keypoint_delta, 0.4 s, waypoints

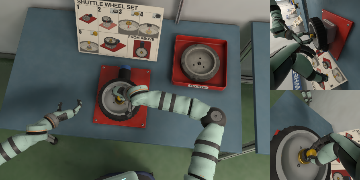R -72 1183 372, 0 100 1, -81 -1 59, 16, tips 13 26 104, 20 54 105, 5 54 105. L -286 1142 332, -5 57 82, -100 1 -7, 64, tips 13 -1 104, 17 -78 105, 4 -77 105. Base. Camera 1324, 0 95 33, 100 0 0

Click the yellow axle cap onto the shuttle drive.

R500498501488499508512500490t502523491i498487496m500490496 L500501501495500500504500500t500500500i500500500m500500500 B500500500
